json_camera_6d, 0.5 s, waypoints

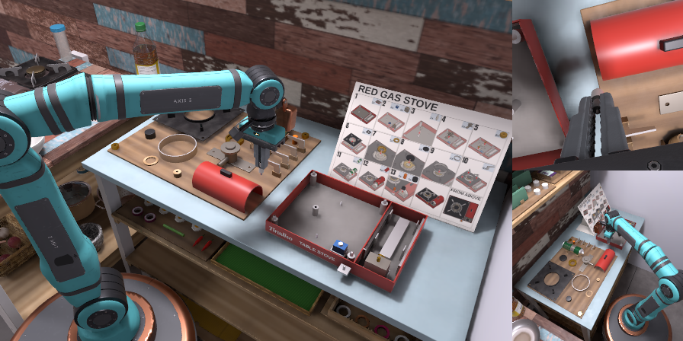R 15 -21 1108, 0 77 64, -82 -36 44, 7. Camera 830, 0 -77 -64
{"arm": {"position": [0.015, -0.021, 1.108], "rotation": [-0.569, 0.528, -0.631, -0.823, -0.364, 0.437], "gripper": 0.007}}

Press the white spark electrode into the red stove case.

{"arm": {"position": [0.147, 0.032, 1.077], "rotation": [-0.562, 0.528, -0.637, -0.827, -0.352, 0.438], "gripper": 0.000}}
